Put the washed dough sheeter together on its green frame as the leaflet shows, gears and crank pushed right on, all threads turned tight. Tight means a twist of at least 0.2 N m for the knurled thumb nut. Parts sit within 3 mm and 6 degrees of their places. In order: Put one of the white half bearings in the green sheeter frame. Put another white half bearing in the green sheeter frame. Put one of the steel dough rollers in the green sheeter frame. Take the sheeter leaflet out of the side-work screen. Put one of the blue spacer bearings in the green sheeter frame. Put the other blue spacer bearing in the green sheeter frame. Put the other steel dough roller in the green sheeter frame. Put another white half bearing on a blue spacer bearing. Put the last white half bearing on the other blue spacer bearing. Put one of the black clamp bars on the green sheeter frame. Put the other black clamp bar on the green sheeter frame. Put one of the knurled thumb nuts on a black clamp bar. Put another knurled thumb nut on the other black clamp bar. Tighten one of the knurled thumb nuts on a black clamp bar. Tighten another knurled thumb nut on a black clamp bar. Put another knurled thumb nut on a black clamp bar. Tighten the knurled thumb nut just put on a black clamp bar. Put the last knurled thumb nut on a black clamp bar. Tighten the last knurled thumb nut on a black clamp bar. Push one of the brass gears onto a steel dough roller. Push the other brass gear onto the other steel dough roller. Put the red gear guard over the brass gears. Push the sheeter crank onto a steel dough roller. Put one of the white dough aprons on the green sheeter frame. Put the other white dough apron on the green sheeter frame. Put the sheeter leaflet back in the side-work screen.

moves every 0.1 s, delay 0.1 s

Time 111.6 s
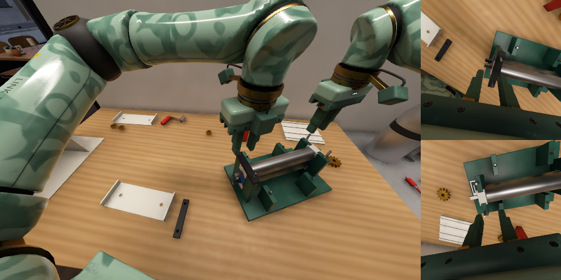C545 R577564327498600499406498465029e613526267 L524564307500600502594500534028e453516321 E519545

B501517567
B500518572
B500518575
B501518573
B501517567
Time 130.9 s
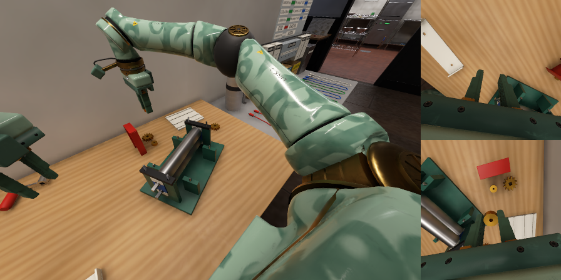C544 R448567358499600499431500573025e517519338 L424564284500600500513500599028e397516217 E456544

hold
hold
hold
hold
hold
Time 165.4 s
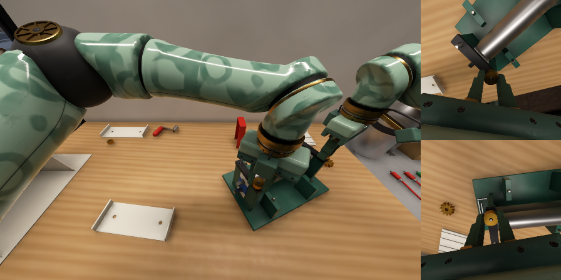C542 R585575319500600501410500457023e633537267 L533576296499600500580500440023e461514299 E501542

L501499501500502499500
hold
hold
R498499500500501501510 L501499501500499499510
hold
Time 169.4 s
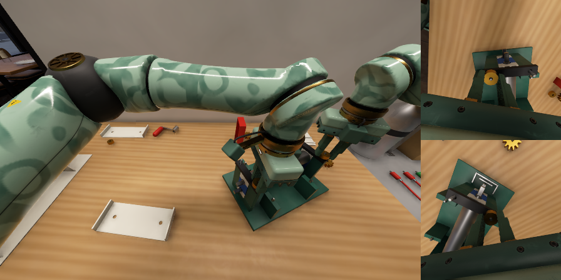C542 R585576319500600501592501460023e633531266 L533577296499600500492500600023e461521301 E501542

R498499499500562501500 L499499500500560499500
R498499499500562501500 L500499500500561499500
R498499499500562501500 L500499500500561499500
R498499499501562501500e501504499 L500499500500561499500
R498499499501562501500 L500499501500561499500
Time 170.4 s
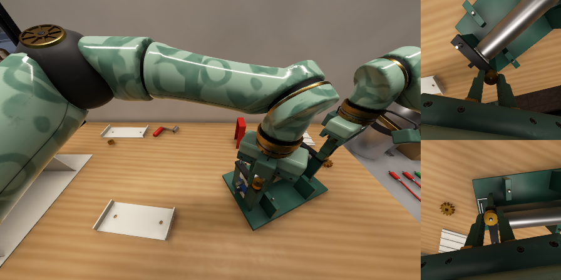C542 R585576319500600501409500457023e633538267 L533577297499600500580500440023e461515299 E501542

hold
hold
R498499499500501501510 L501499501500500499510
hold
R499499500 L500499500
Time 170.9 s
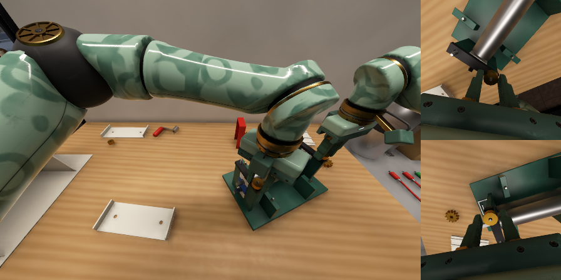C542 R585576319499600500405500468033e633539268 L533577297500600500573500432033e461514299 E501542

hold
R500499499500490500500 L500499499500489500500
R500499499500472500500 L500499499500471500500
R500499500501456500500 L500500499500456500500
R500500500500446499500 L500500500500446500500
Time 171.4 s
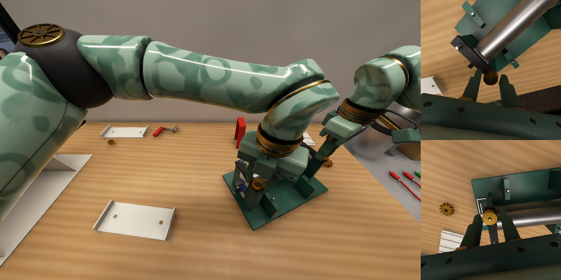C542 R585576319499600500417499444033e633538267 L533577297500600500589500454033e461515299 E501542

R500500499500441499500 L500499500500441501500e501509503
R499499499500439500500 L499499499500439501500
R500499499500439500500 L499500499500439500500
R500499500500439500500 L500500499501439500500
R500499499500439499500 L500500499500439501500
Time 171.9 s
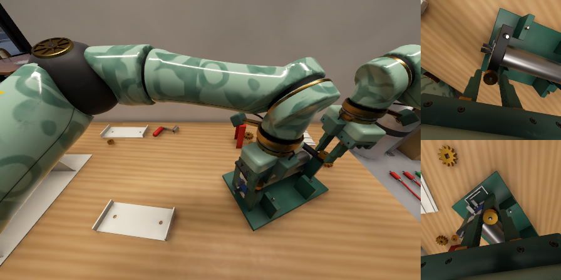C542 R585576319499600501500501400033e633535266 L533577297500600500588500548033e461518300 E501542

R500500500500439499500 L500499500500439500500
R500499500500439500500 L500499500500439500500
R499499500500440500500e500490498 L499500499500439500500
R500499499501440500500 L500500499500439501500
R500499499501439500500 L500499500501439501500e500513503
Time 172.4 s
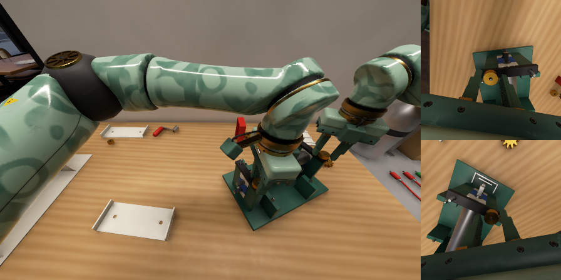C542 R585576319499600500590501457033e633531266 L533577297500600499494501600033e461521301 E501542

R500500499500439500500 L500499499500439501500
R500500499500439499500 L500500499500439501500
R500499500500439499500 L500500500501439501500
R500499500500439500500 L500500499501440501500
R500499500500439500500 L500500499500440500500
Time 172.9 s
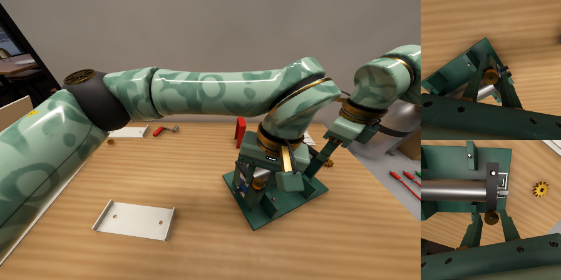C542 R585576319500600501570500571033e633528265 L533577297500600500404500527033e461527303 E501542

R500500499500439500500 L500500499500439500500
R499499499500443500500 L499500499500442501500e503513501
R500499499500449500500 L499499499500449501500
R500499499500463500483 L500499499500463500483
R500500500500482500500 L500500499500482500500
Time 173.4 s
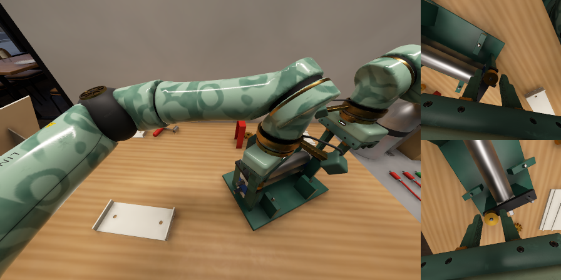C542 R585576319499600501476499597031e633526265 L533577297500600500426500432033e462534303 E501542

hold
L500500500
R500499499500510500500 L500500500500511500500
R500499499500527500490 L500500500500529500500
R500499499500543500500 L500500500500545500490
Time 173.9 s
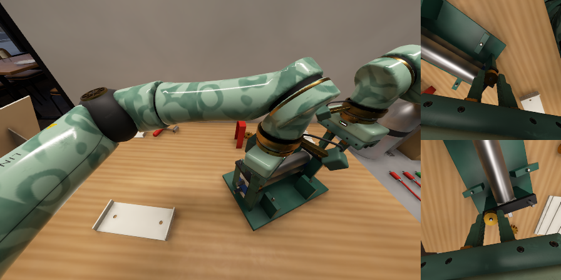C542 R585576319499600501478499598024e633526264 L533577297500600500425500434023e462534303 E501542

R499499499500554500500e500501501 L500500500500555500500e499490499
R499499499500559500500 L500500500500560499500
R499499499500561500500 L500500500500561499500
R499499498500561500500 L500500500501561499500
R499499498500561501500 L500500500500561499500
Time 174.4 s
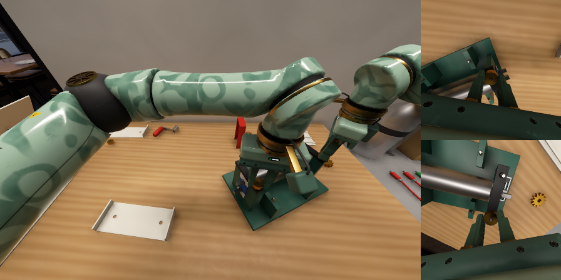C542 R585576319500600501563500577023e633528265 L533577297500600499402500520023e462528303 E501542

R499499498500561501500 L500500500500561499500
R499499498500561501500 L500500500500561499500e498494499
R499499498500561501500 L500500500500561498500
R499499498500561501500e499503502 L500500500500561498500
R498499498500561501500 L500500500500561499500
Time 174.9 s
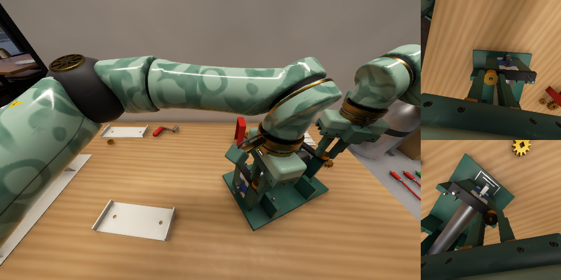C542 R585576319500600501594501466023e633531265 L533577296500600500487500599023e461523301 E501542

R498499498500561501500 L500500500500561499500
R498499498500561501500 L500500500500561499500
R498499498500561502500 L500500500500561499500
R498499499500557502500 L500499500500557499500
R498499499500551501500 L500499500500552499500
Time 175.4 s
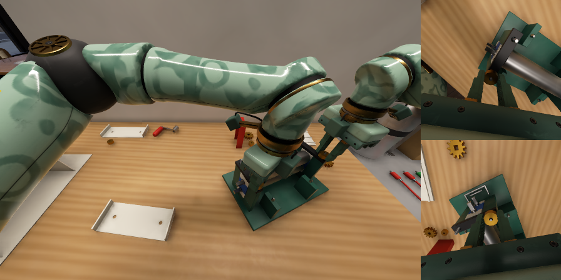C542 R585576319500600501511501401024e633534266 L533577296500600500583500555023e461517300 E501542

R498499499500537501500 L500499500500538499500
R498499499500518501500 L500499500500518499500
L500499500500505500500
R498499499500501500500
hold
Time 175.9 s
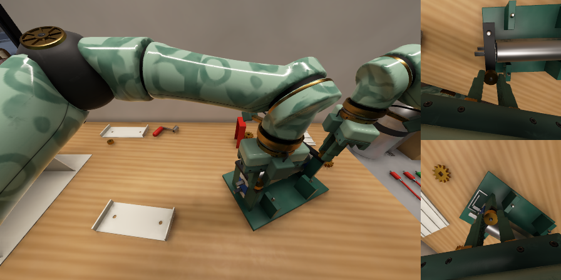C542 R585576319499600501469500405024e633536266 L533577296500600500599500514023e461515299 E501542

hold
R498499499500525500500e500499500 L500499500500524499500
R498499499500550500500 L500499500500549499500
R498499499500560501500 L500499500500560499500
R499499499500557501490 L500499500500557499500
R499499498500537500500 L500499499500537500490
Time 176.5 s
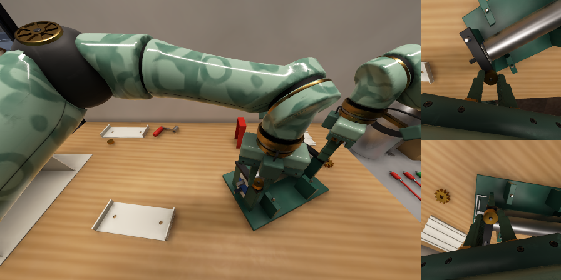C542 R585576319499600501423500436026e633537267 L533577297500600500591500459024e461514299 E501542

R499499498500514500500 L499499499500514500490
hold
hold
R499499498500500500490
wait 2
R499499498500500500510
hold
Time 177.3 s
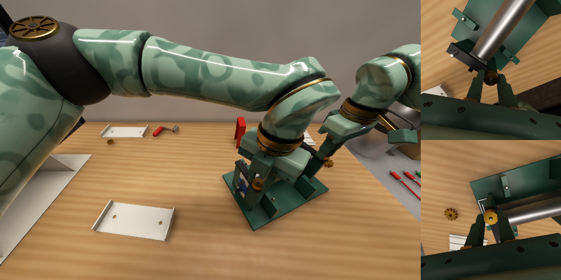C542 R585576319499600501407500464024e633538267 L533577297500600499574500432025e461513298 E501542

R499499499
hold
R499500500500490500500
R500499499500472500500
R500499499500456500500
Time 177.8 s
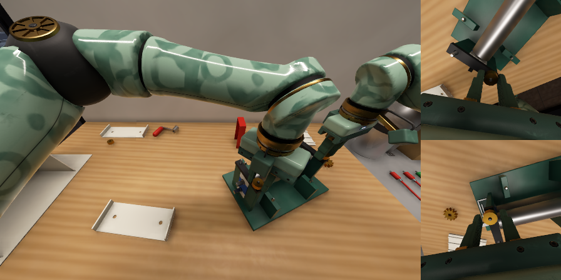C542 R585576319499600501409500460034e633538267 L533577297500600499574500432025e461513299 E501542

R500499499500446499500
R499500500500441499500
R499499499500439500500
R500499499500443500500
R500499499500448499500
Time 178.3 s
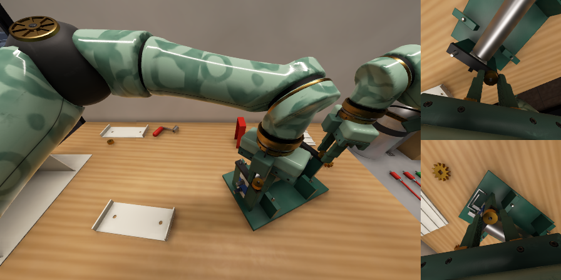C542 R585576319499600501481501402034e633535266 L533577297500600499574500432025e461513299 E501542

R499499500500463499482
R499499500500482500500
hold
hold
R500499499500510500500e500496499
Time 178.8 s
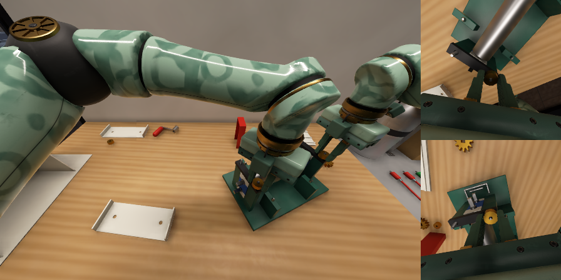C542 R585576319499600500536501407024e633534266 L533577297500600500574500432025e461513299 E501542

R500499499500527500500 Le500502502
R500499499500530500500
R500499499500517500500
hold
hold
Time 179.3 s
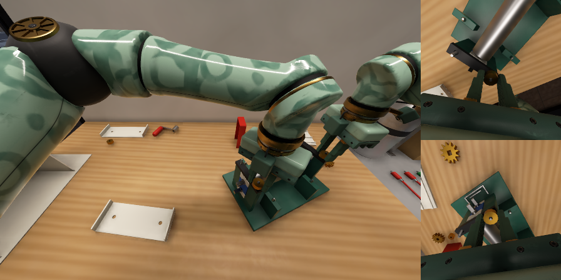C542 R585575319499600501506501400025e633534266 L533576296500600499574500432025e461513298 E501542

R499499499500518500500
R499499499500533500500
R499499499500525500500
R500499499500509500500
hold
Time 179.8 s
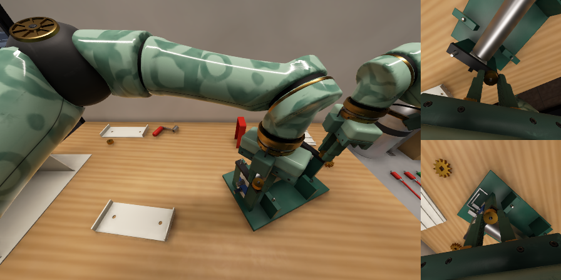C542 R585575319499600501475501403025e633535266 L533576296500600499574500432025e461513299 E501542

hold
R500499499500500500510
R500499499500500500509
hold
hold
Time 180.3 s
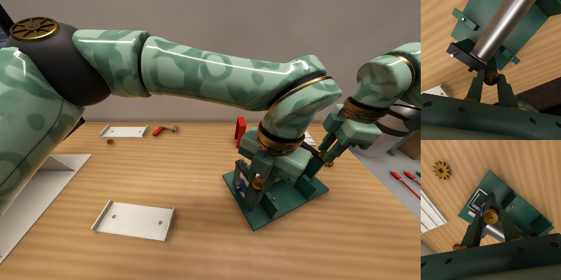C542 R585575319499600501473501404033e633535266 L533576296500600499574500432025e461514299 E501542

R499500499500488499500
R499500499500467499500
R499499499500452500500
R500499499500448500500
R500499499500459500483
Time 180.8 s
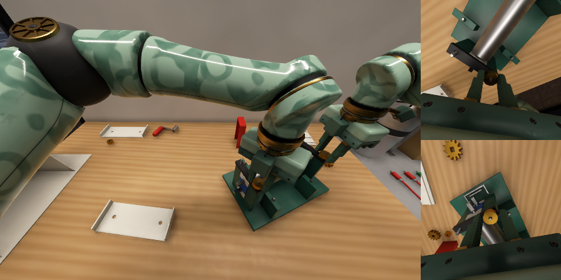C542 R585575319499600501524501403033e633534266 L533576296500600499574500432025e461513299 E501542

R500499500500479500500
hold
hold
R499499499501509499500
R499499499501526500500
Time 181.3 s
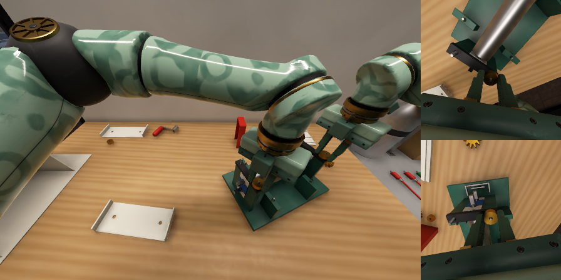C542 R585575319499600500548501412024e633533266 L533576296500600499574500432025e461514299 E501542

R499499499500543500490
R500499500500554501500e500502500
R500499499500556501490
R500499499500551500500
R499499499500536500500
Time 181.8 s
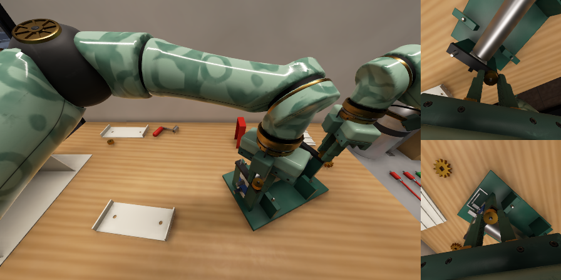C542 R585576319499600501468501405025e633535266 L533577297500600499574500432025e461514299 E501542

R499499499500517500500
hold
hold
hold
hold
R500499498500518500500
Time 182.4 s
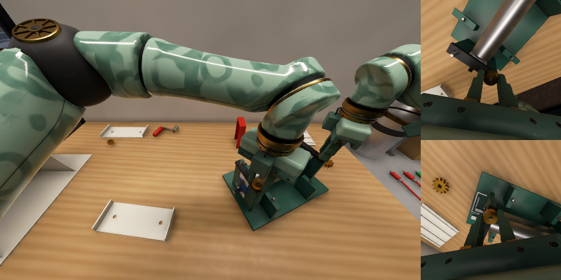C542 R585576319499600501447501415025e633536267 L533577297500600499574500432025e461514299 E501542

R500499498500533500500
R499499498500526500500
hold
hold
hold
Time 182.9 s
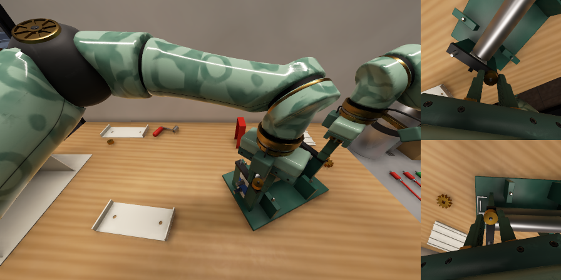C542 R585576319500600501423501436025e633537267 L533577297500600499574500432025e461514299 E501542

R499499499499500501512 L499499499501500500512
hold
R499499499
hold
hold
hold
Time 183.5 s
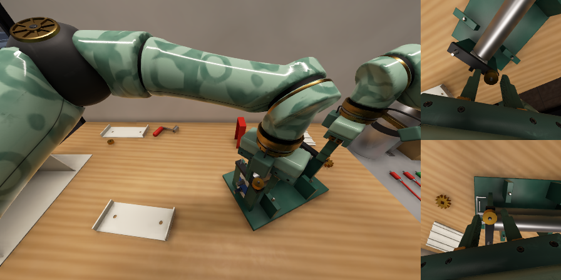C542 R585575319499600500423499436037e633537267 L533577297500600500574500432037e461514299 E501542

R499494500501498500500 L499492500500499500500
R499483501501496500500 L498479502500496500500
R496480505500487499507 L493468508500487500500
R491487511500473499500 L486463516500474500500
R487496517500461499500 L480459524500461500500
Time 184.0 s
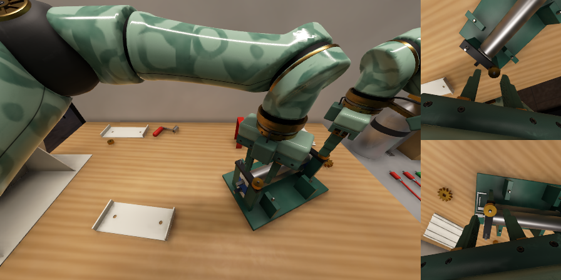C542 R584570321499600501433500426044e632535269 L531567299500600500582500443037e459509298 E501542

R485499520500453500500 L476454529500452500500
R484499521500449500500 L476455528500453500500
R484499521500447499500 L479461524500459501500
R484499522500447499500 L485472517499471501500
R484499522500447500500 L492485509500485500500
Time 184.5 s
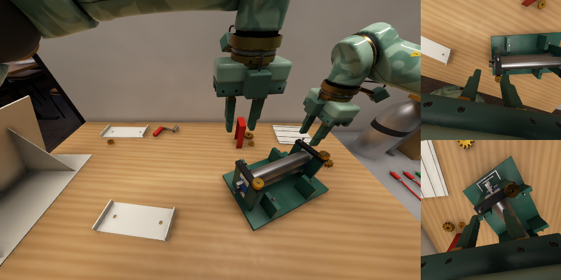C542 R575569332500600500516500401044e625530278 L519545313500600500598500518037e451499293 E501542

R484499522501447500500 L497495503501494500500
R484500521501447500500
R484499521500447500500
R484499521500448500500
R484499522501448500500
